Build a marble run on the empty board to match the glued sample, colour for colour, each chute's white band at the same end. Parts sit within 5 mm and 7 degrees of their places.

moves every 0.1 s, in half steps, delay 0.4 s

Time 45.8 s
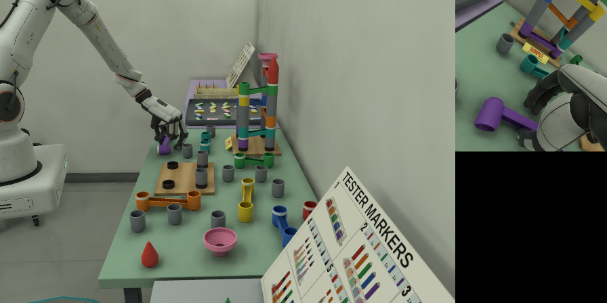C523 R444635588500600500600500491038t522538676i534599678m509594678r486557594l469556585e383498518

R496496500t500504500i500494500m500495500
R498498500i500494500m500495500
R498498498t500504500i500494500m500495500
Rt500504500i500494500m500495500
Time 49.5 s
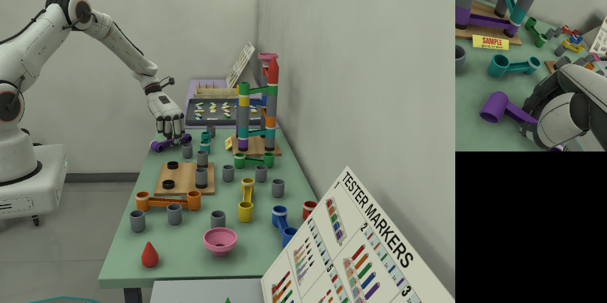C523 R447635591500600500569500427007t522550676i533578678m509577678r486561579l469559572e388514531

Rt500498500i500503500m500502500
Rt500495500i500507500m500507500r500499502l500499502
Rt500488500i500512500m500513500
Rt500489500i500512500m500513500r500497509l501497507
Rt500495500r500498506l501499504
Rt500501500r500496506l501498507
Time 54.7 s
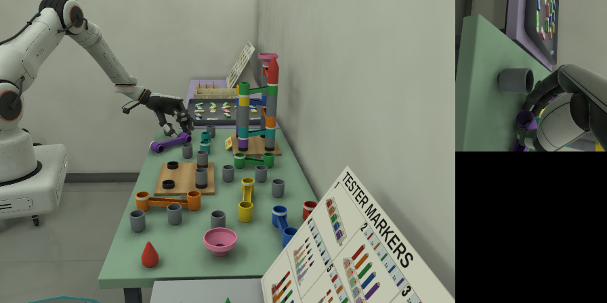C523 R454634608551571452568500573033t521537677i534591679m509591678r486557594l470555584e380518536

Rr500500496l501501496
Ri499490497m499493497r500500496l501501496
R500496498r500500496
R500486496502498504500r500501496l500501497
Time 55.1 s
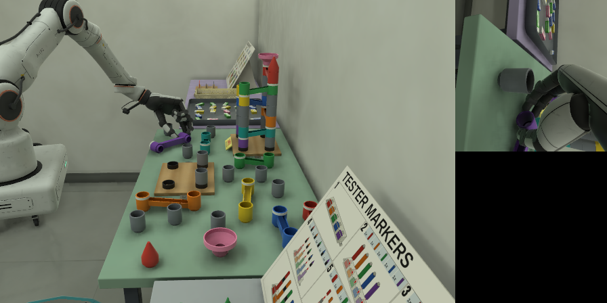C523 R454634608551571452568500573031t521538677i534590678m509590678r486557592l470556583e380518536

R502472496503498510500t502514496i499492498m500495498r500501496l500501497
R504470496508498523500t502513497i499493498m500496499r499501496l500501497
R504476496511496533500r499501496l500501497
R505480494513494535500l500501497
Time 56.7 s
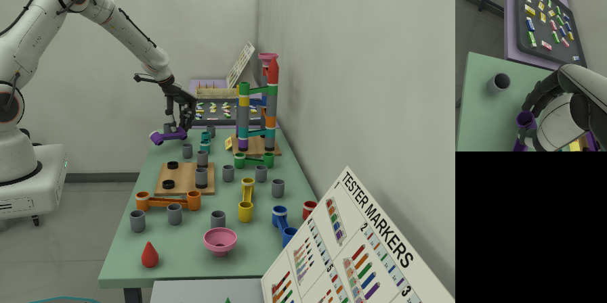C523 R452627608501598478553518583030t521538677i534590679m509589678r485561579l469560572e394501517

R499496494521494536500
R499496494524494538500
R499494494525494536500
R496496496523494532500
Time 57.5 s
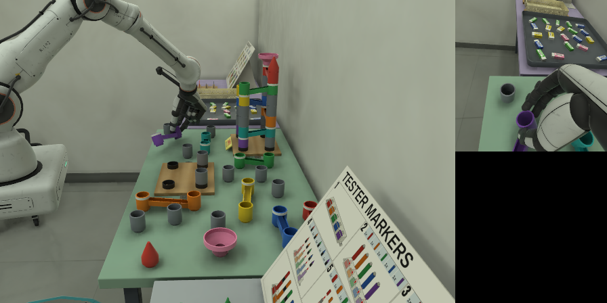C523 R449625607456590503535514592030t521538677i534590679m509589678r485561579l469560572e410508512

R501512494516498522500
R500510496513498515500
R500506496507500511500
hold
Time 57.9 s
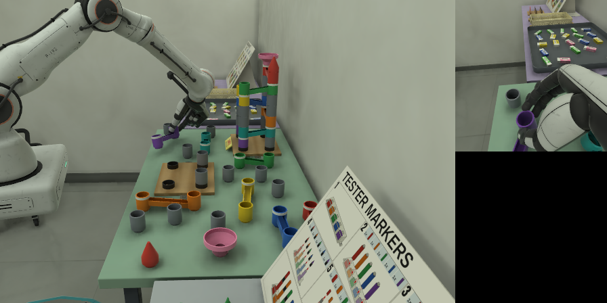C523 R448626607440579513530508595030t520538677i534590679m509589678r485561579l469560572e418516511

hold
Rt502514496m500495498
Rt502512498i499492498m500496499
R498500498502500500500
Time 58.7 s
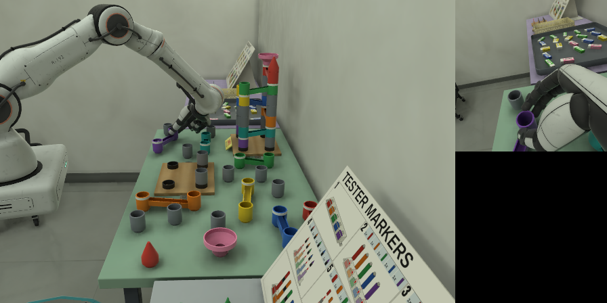C523 R448628607432571518529503596030t520538677i534590679m509590678r485561579l469560572e422521511

R498504498t502512497m500496499
R500502498
Rt501514496i498491497
Rt501516496m499495498
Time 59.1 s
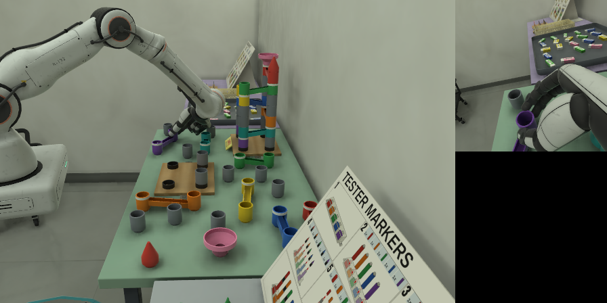C523 R448630607431569520529501596030t521538677i534590679m509590678r485561579l469560572e423523512

Rt501517496i498490497
hold
Rt500509498i499494499m500497499
Rt500501500i500499500m501500500
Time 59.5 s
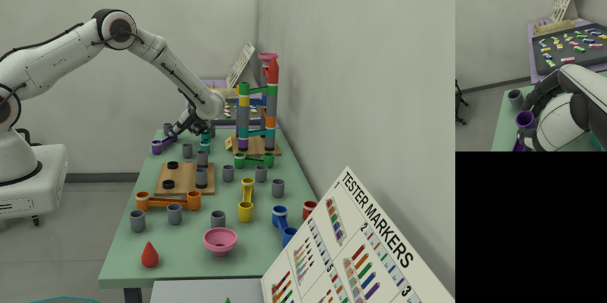C523 R448630607430569521529500596030t522538677i534590678m509589678r485561579l469560572e423524512

Rt500499500i500501500m500501500
Rt500499500i500502500m500502500
Rt500498500i500502500m500502500
Rt500498500i500502500m500503500
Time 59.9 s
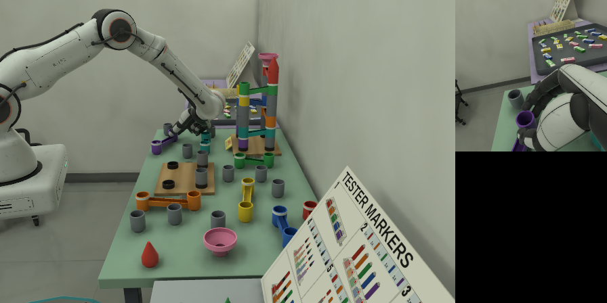C523 R448630607430569521529500596031t522537677i534591679m509589678r485561579l469560572e423524512

R498498498t500493500i500509499m500509500r500499502l500499502
Rt500493500i500510499m500511500r500497509l501497509
Rt500496500r500499507l501498506
Rr500499503l502497505
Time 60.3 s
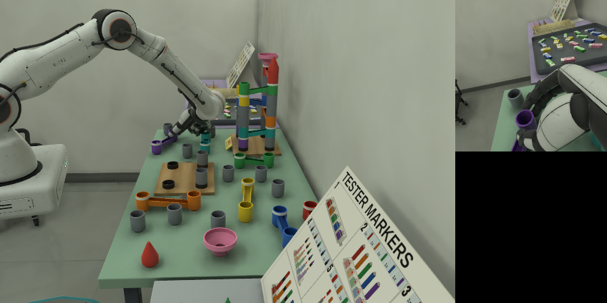C523 R448630607430569521529500596036t522535677i534593679m509592678r485561579l469560572e423524512

Rr500500503l501498504
hold
Rr500500503
Rr500500503l500500502
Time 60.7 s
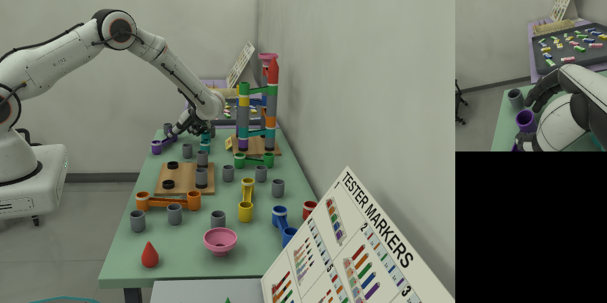C523 R448630607430569521529500596052t521529677i534603678m509603678r485559587l469557579e423524512

Rr500500503l500501502
hold
Rr500499502
R498490498i500501500m500501500
R498472498
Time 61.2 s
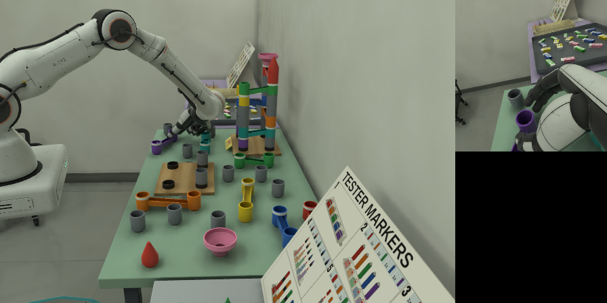C523 R448630607430569521529500596052t522529677i534603678m509603678r486558591l469555584e423524512

R498460496494506497500
R496460496481516492500
R493464493471526489500
R491468491467530487500
R489474487467532485500
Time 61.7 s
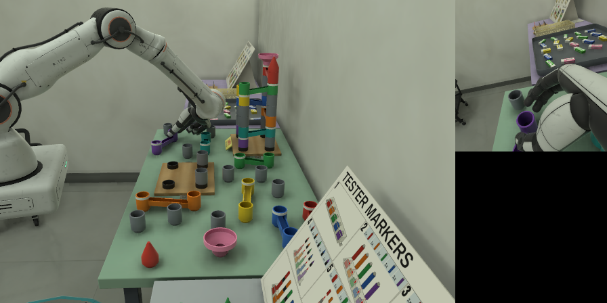C523 R448627607431569521530501596053t522529677i534604678m509604678r486557594l469556585e421520511

R489478485467532483500
R490482483469532483500
R489484485473530485500
R489488487477528486500
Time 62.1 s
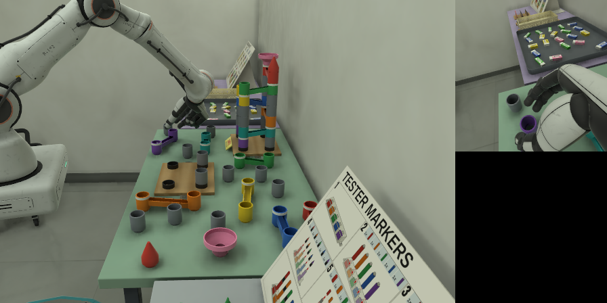C523 R447621605440578518549517586053t522529677i534604678m509604678r486557594l469556585e410504507

R489492487479526486500
R489494487481524488500
R491494487481524488500
R491496487481526486500
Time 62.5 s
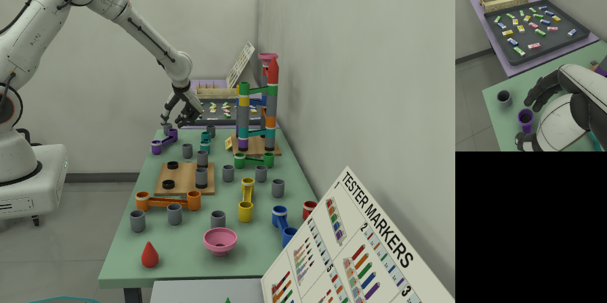C523 R446618602452586515570527566053t522529677i534604678m509604678r486557594l469556585e398494505

R489496487483526486500
R489496485483526486500
R491498485483528486500
R490500483483534484500
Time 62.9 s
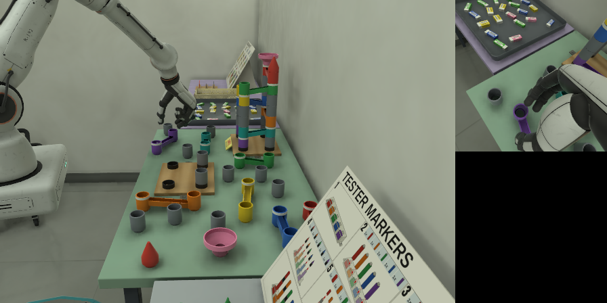C523 R445617599462592512584529546053t522529677i534604678m509604678r486557594l469556585e391491504

R486500481482540480500
R486498481484540478500
R490498483486536481500
R492502483489530485500
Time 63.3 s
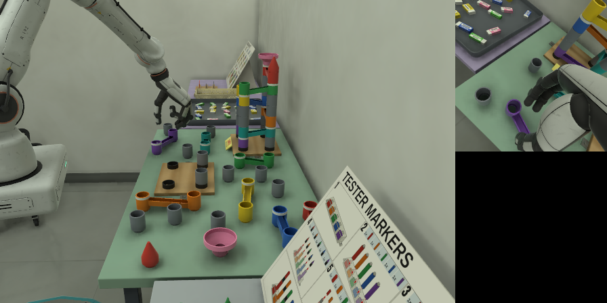C523 R443617596473596509594525523053t522529677i534604678m509604678r486557594l469556585e386489505

R491506487491526487500
R491512489491524487500
R493516491493524487500
R494514495495520489500
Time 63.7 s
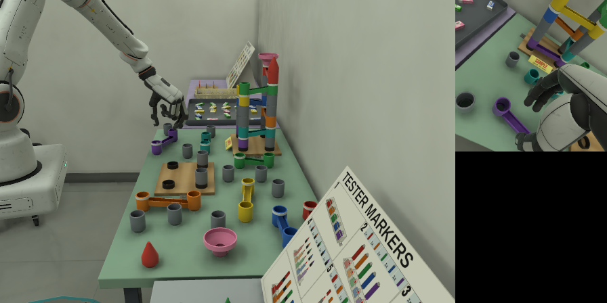C523 R442617592488599505599512493053t522529677i534604678m509604678r486557594l469556585e381490509

R496512496497514494500
R498508498498508496500
R500504498498504498500
hold
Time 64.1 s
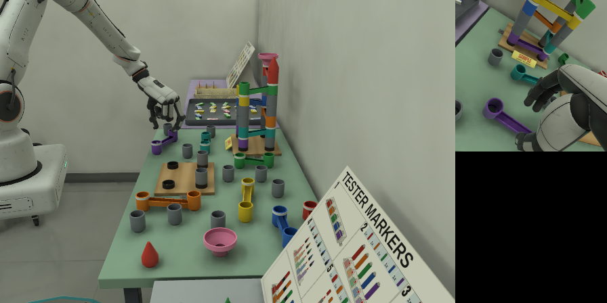C523 R441619591498600502597503475053t522529677i534604678m509604678r486557594l469556585e379494515

hold
R498500498t500502500m500499500
R498514498t500506500i500495500m500495500
R498530498500500502500
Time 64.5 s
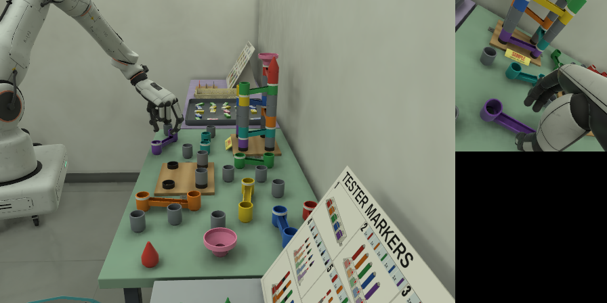C523 R441621590501600500595500469053t522529677i534604678m509604678r486557594l469556585e379496517

R498540498t500505500i500495500m500495500
R498540498t500505500i500495500m500495500
R498538498i500495500m500495500
R498530498t499505500i500495500m500495500
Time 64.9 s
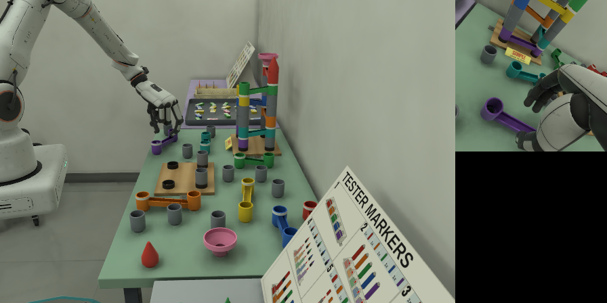C523 R440624590500600500595500469047t522533677i534601678m509601678r486557594l469556585e380496518

R498518498t499505500i500495500m500495500
R498508498t500505500i500495500m500495500
R498504498t500505500i500495500m500495500
Rt500505500i500495500m500495500
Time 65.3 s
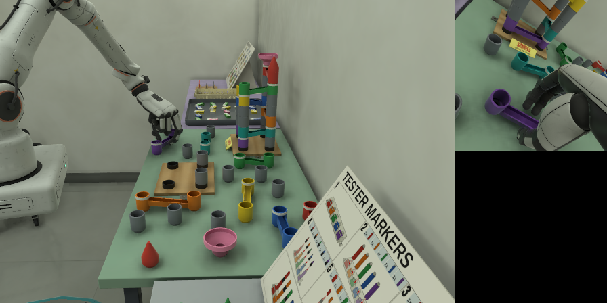C523 R440633590499600500595500469033t522539677i534594678m509594678r486557594l469556585e381501522

Rt500505500i500495500m500495500
Rt500501500i500495500m500499500
Rt500504499i499499500m500498499
R500498498t501511497i499497499m500496498r500500497l501500497
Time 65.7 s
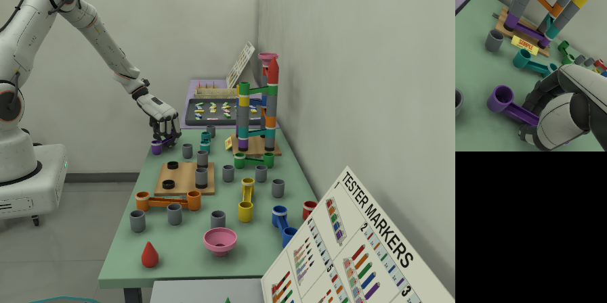C523 R440635590500600500595500469022t521545677i534588678m509588678r486557594l469556585e381502523

Rt502516495i498495498m499493497r500500496l501501496
Rt502516495i499493497r500500496
Rt501516495i499492497m499491496r500500496l501501496
Rm500491497r500500496
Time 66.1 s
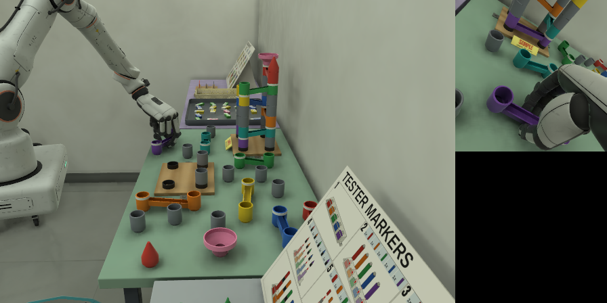C523 R440635590500600500595500469018t521547677i534586678m509586678r486557593l470556584e381502523

Rr500501496l501501497
Rr500501496l500501497
R498494498
R498480498r500501496l500501497
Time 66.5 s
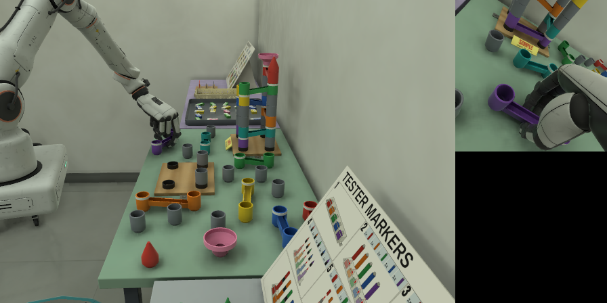C523 R440635590500600500595500469017t521548676i534586678m509586678r486557587l470557579e381502523

R501464494
R504450480500496500500r500501497l500501497
R508446461500494500500r499502498
R514458433500490500500
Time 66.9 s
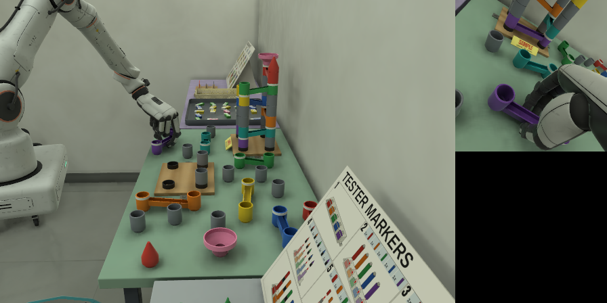C523 R440633590500600500595500469017t521548677i534586678m509586678r486558583l469558575e381501522

R518474413500488498500
R521486402500486498500
R522490400500486498500
R522490400498486500500
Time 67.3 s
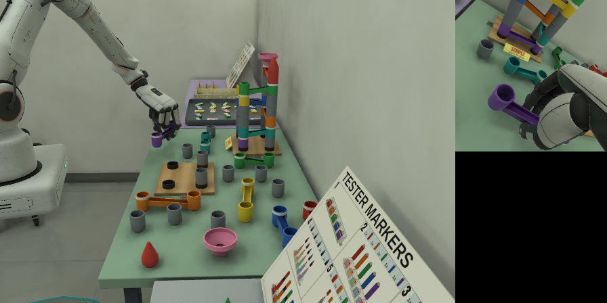C523 R442623582500600500596500474017t522548677i534586678m509586678r486560580l469559572e380492512

R521490402498486500500
R524490400498484498500
R522490400498484498500
R521490402498486498500
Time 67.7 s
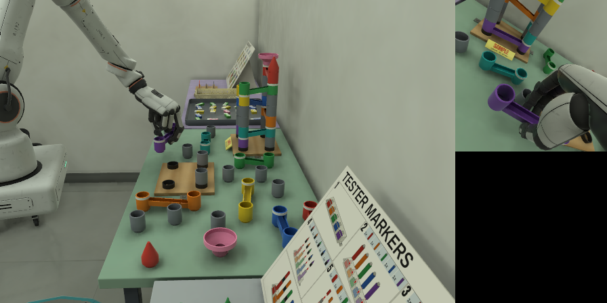C523 R447621561500600500599500485017t521548677i534586678m509586678r485560580l469559572e379483497

R521492402498488498500
R521496410500490498500
R518504417500490498500
R514518441498492498500
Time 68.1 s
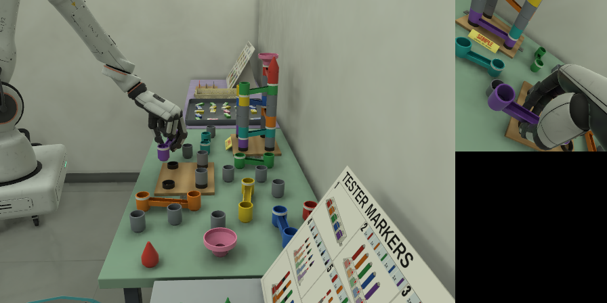C523 R452619539501600500600499497017t522548677i534586678m509586678r485560580l469559572e376477482

R507530465498496498500
R504530484498498498500
R501522494
R498510498
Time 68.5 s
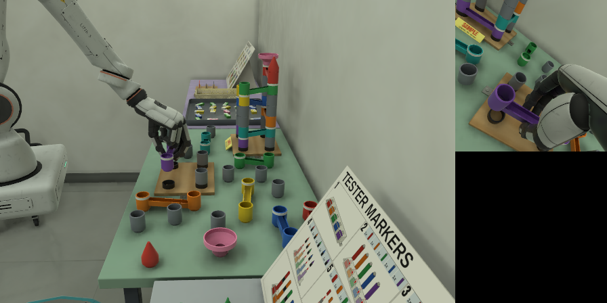C523 R455621522501600500600499506017t521548677i534586678m509586678r485560580l469559572e374475474

hold
hold
R500500500
hold
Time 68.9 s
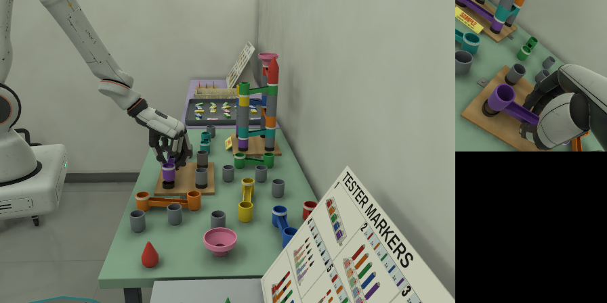C523 R456626520502600500600498507017t521548677i534586678m509586678r485560580l469559572e378477476

hold
R500504500498500500500t500515496m499491496r500501499
R500510500496502498500
R498510500
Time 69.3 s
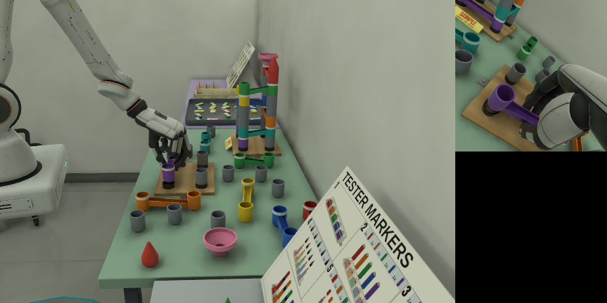C523 R456626520502600499600498506017t521548677i534586678m509586678r485560580l469559572e378477476

R498506500
hold
hold
hold
